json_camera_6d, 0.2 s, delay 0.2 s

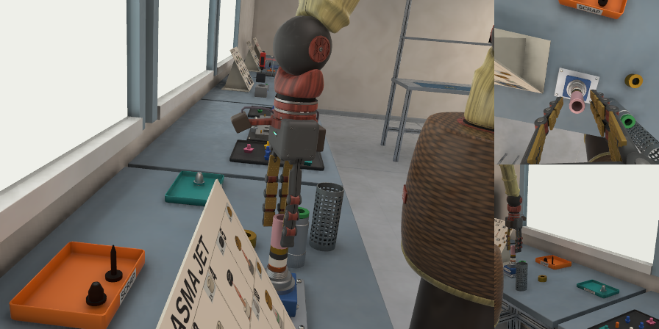R 56 96 701, -8 94 32, -18 -33 93, 59. Camera 460, 8 -95 -31
{"arm": {"position": [0.056, 0.096, 0.701], "rotation": [-0.980, -0.012, -0.198, -0.183, -0.328, 0.927], "gripper": 0.059}}

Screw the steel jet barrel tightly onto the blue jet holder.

{"arm": {"position": [0.069, 0.035, 0.708], "rotation": [-0.992, -0.036, -0.121, -0.103, -0.324, 0.940], "gripper": 0.059}}
